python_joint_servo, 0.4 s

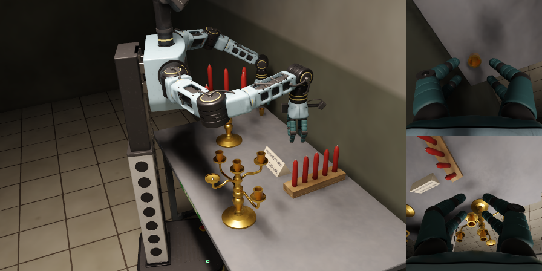R joints 93 72 -84 95 92 -98 120, 473 -398 1089, 0 0 -100, -13 -99 0, 28, tips 19 -22 131, 19 22 131, -19 22 131, -19 -23 131. L joints 78 52 -109 65 96 -61 2, 522 403 844, 0 0 -100, -98 19 0, 50, tips 18 33 131, 19 -33 131, -19 -33 131, -19 33 131. Torso joints 770. Base. Camera 92 -1626 1828, 4 87 -50, 99 -9 -7
right.servo_j([1.617, 1.258, -1.467, 1.650, 1.598, -1.713, 2.094])
right.gripper.move(0.028)
right.move_thumb(0.019, -0.022, 0.131)
right.move_index(0.019, 0.022, 0.131)
right.move_middle(-0.019, 0.022, 0.131)
right.move_ring(-0.019, -0.023, 0.131)
left.servo_j([1.364, 0.910, -1.907, 1.138, 1.669, -1.063, 0.038])
left.gripper.move(0.050)
left.move_thumb(0.018, 0.033, 0.131)
left.move_index(0.019, -0.033, 0.131)
left.move_middle(-0.019, -0.033, 0.131)
left.move_ring(-0.019, 0.033, 0.131)
torso.move(0.770)
base.move(0.000, 0.000, 0.000)

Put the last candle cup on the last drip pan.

right.move_index(0.019, 0.023, 0.131)
left.servo_j([1.350, 0.891, -1.917, 1.119, 1.677, -1.045, 0.046])
left.gripper.move(0.035)
left.move_thumb(0.018, 0.022, 0.131)
left.move_index(0.019, -0.022, 0.131)
left.move_middle(-0.019, -0.022, 0.131)
left.move_ring(-0.019, 0.022, 0.131)
